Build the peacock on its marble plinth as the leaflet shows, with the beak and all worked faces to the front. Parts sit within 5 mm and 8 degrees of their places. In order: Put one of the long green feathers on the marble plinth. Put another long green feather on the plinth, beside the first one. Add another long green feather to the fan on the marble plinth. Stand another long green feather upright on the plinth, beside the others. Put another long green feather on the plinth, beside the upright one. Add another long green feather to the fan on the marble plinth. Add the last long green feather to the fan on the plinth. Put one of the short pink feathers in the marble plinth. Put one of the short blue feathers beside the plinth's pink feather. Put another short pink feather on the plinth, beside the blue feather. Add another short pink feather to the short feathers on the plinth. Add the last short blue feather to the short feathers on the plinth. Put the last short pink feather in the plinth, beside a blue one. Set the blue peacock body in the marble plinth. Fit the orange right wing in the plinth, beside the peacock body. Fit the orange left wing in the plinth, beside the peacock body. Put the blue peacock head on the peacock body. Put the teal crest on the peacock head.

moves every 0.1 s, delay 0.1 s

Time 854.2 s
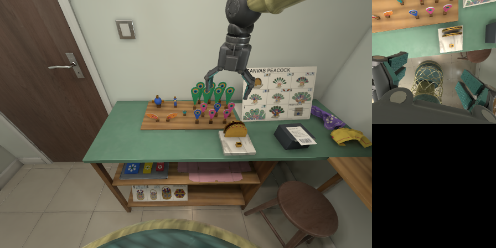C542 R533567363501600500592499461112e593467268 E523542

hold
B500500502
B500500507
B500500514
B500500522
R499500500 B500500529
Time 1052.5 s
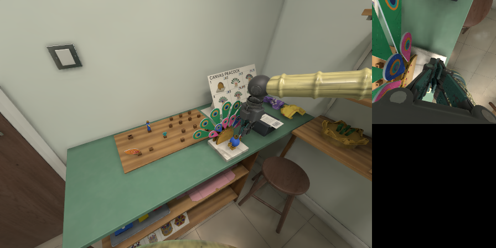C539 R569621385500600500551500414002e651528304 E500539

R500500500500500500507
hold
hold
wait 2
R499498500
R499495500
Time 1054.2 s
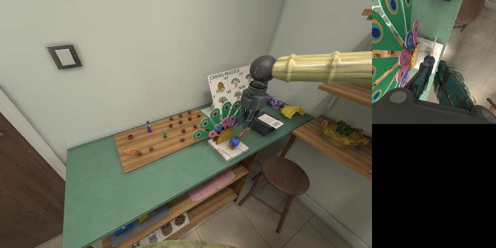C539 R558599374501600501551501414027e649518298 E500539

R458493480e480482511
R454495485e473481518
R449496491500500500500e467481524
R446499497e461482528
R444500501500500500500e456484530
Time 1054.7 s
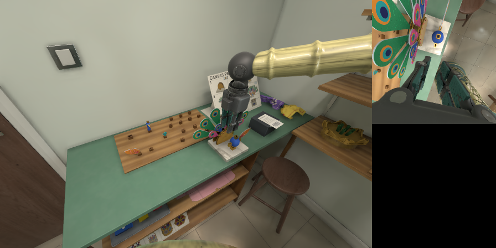C539 R536596366502600502551500414026e633507308 E500539

R444500504e454485530
R443499505e452487529
R443500504e451490527
R443501505501500500500e450492525
R443500505e449493523
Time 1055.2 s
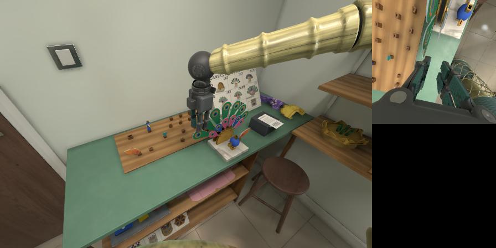C539 R506596368503600501550500414026e606500323 E500539

R443500504e449495521
R443500504e449497520
R444502504e449500518
R445506504e449502517
R447511502501500500500e450505516
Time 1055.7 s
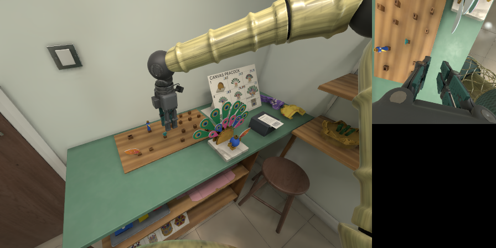C539 R475597370503600502550500414026e578499334 E500539

R450515501e451508515
R452522499e453511514
R455527498e455513513
R460531497e458516512
R465533497501500500500e462517510
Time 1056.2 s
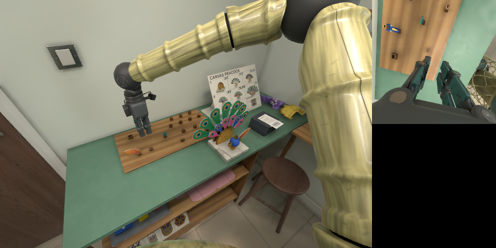C539 R449608370504600502550500414026e553505341 E500539

R472531498e469516509
R479528498e476514507
R486522499e483511505
R492516499e489508504
R496509500
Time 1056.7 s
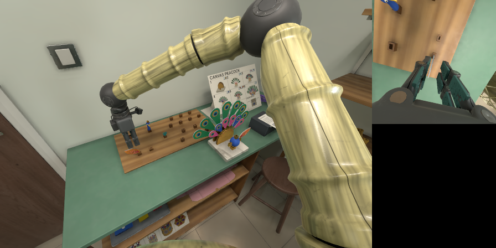C539 R437623369505600503550500414026e540511345 E500539

R498506500
hold
hold
hold
hold
hold
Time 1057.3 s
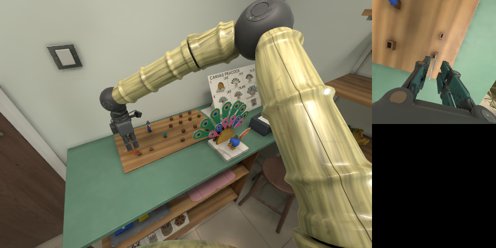C539 R436625369504600503550501414026e539512345 E500539

R501500500
hold
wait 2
R500502500
R500504500
R501509500
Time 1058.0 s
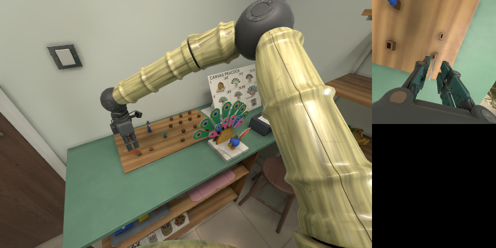C539 R437626369504600503550501414026e539512345 E500539

R501514500
R501516500e497508504
R500515500e497509505
R500511500e497506503
R500507499e498503501
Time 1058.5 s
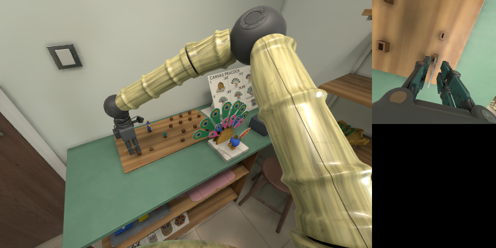C539 R437634369504600503550500414026e538516347 E500539

R500503499e499502501
Re500500500
hold
R500500500500500500474
hold
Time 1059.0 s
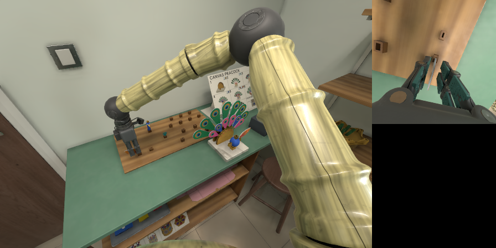C539 R437634369504600503550501414020e538516347 E500539

hold
hold
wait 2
R500498499
R500495499
R500490499
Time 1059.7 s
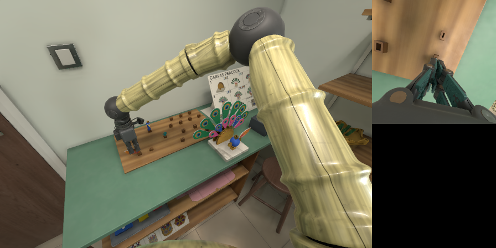C539 R437633369504600503550501414002e538515347 E500539

R500485500e504495498
R503480500e507493497
R506476500e511489495
R512474500e517487494
R520476500e523487494
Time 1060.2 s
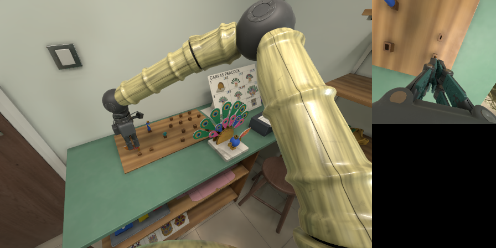C539 R439624369504600503550501414002e543510344 E500539

R529479501e530487494
R536483501e536488493
R544488500499500500500e543491493
R550492499e548492492
R554495497499500500500e551493490
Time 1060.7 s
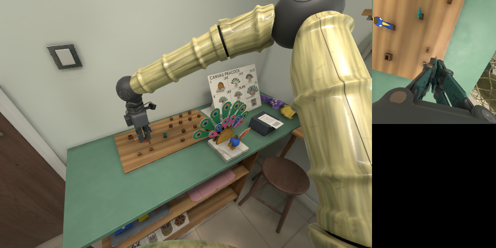C539 R458614369503600503550501414002e565504340 E500539

R555496496499500500500e552495487
R555496495499500500500e552496485
R555496493e552497483
R555496493499500500500e552499481
R555496493e552501478
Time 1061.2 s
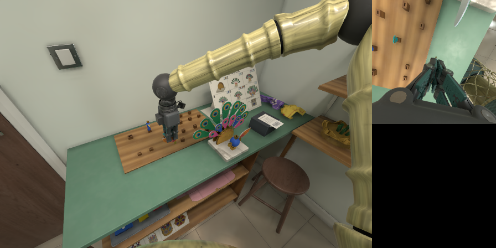C539 R488612366502600502551501414002e594502331 E500539

R556496493e552503476
R555496494499500500500e552505475
R554496497e550508474
R553496501e547510473
R552496506499500499500e543512475
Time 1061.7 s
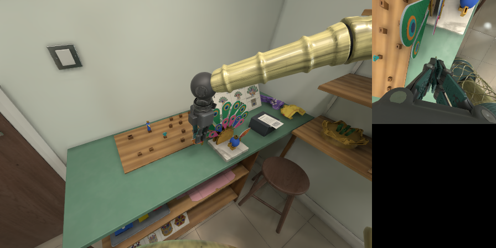C539 R519610363501600501551501414002e623506317 E500539

R549497510e538513477
R542501513499499500500e530513482
R535504514e522512487
R528506514e514510493
R520507512e510509496
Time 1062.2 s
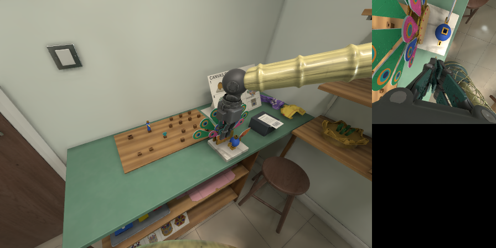C539 R542610369500600500551500414002e639513307 E500539

R512509508e506507500
R507509504
R502506502
R500504501
R499502500
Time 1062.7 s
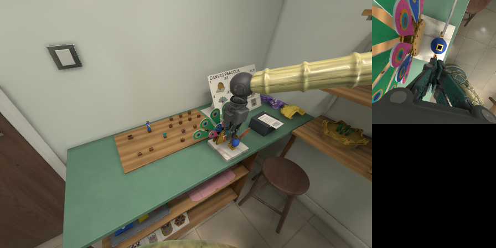C539 R547614372500600500551500414002e640516308 E500539

hold
R500500500
hold
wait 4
R499502499
R498505499
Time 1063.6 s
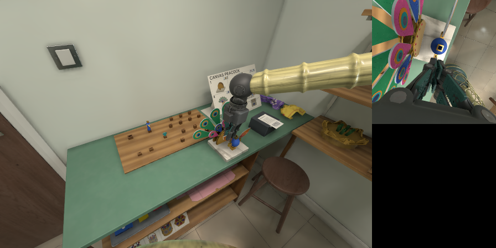C539 R547615372500600500551500414002e640516308 E500539

R498507500
R499507500
R501509500
R501510500
R500508500e502506502
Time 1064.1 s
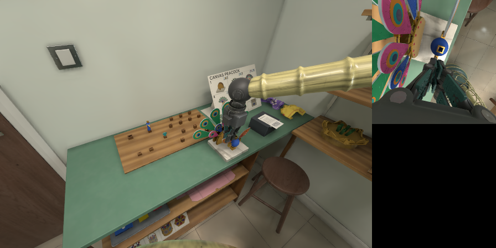C539 R547620372500600500551499414002e639517310 E500539

R500503500
hold
hold
hold
hold
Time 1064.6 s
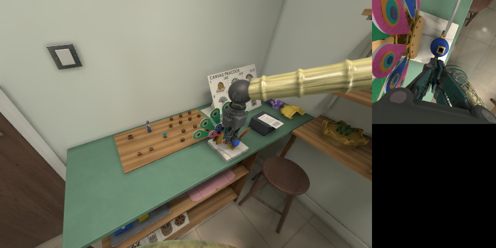C539 R547620372500600500551500414002e640518310 E500539

R499500500500500500510
R499500500500500500507
hold
R500500500
hold
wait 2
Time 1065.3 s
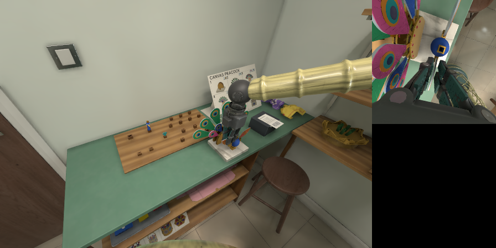C539 R547620372500600500551500414013e640518310 E500539

R500498499
R500496499
R499491500
R499485500
R499479499
R498474498e501493493
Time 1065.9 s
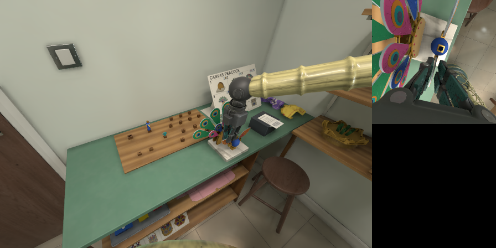C539 R547616372500600500551500414013e640515307 E500539

R494469497e500491493
R490465496500500500519e496486492
R484464494e492483494
R479464494e488483498
R473469497e481482504
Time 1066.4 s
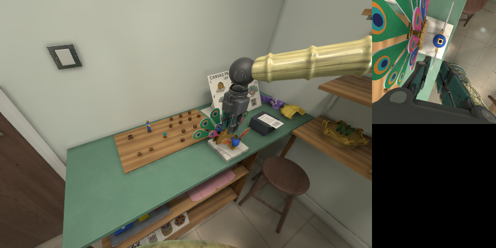C539 R541598370500600500551500414032e637508304 E500539

R467475501e475482510
R462482507e470484516
R458487513e465487521
R456492520e461491525
R455496525500501501500e459494528
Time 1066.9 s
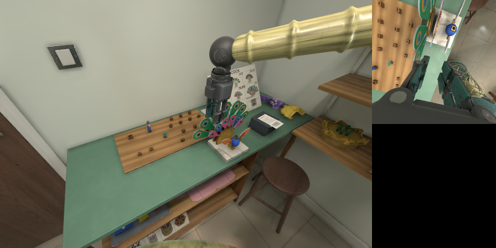C539 R522586374501600500551500414032e619500314 E500539

R454499527e457497528
R454500529e456500528
R454500529e456502527
R454500529e455503525
R455501529e455506523
